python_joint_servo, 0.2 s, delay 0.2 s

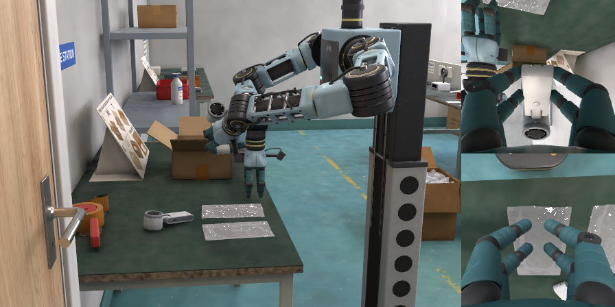R joints 66 12 -101 100 63 -80 4, 340 30 810, 1 0 -100, 3 100 0, 15, tips 19 -16 131, 19 15 131, -19 15 131, -19 -15 131. L joints 63 75 -80 114 131 -41 -159, 444 144 988, 17 -83 -53, 98 20 -1, 30, tips 18 22 130, 19 -24 131, -19 -25 131, -19 22 131. Torso joints 727. Base. Camera 540 1588 1328, -8 -97 -25, -100 8 -1
right.servo_j([1.154, 0.217, -1.755, 1.737, 1.098, -1.388, 0.062])
right.gripper.move(0.015)
right.move_thumb(0.019, -0.016, 0.131)
right.move_index(0.019, 0.015, 0.131)
right.move_middle(-0.019, 0.015, 0.131)
right.move_ring(-0.019, -0.015, 0.131)
left.servo_j([1.101, 1.310, -1.398, 1.989, 2.283, -0.717, -2.770])
left.gripper.move(0.030)
left.move_thumb(0.018, 0.022, 0.130)
left.move_index(0.019, -0.024, 0.131)
left.move_middle(-0.019, -0.025, 0.131)
left.move_ring(-0.019, 0.022, 0.131)
torso.move(0.727)
base.move(0.000, 0.000, 0.000)

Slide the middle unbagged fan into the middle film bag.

right.servo_j([1.097, 0.184, -1.817, 1.641, 1.046, -1.305, 0.056])
right.move_ring(-0.019, -0.016, 0.131)
left.servo_j([1.101, 1.310, -1.397, 1.990, 2.285, -0.716, -2.772])
left.gripper.move(0.016)
left.move_thumb(0.018, -0.007, 0.116)
left.move_index(0.019, 0.021, 0.102)
left.move_middle(-0.019, 0.022, 0.102)
left.move_ring(-0.019, -0.022, 0.102)
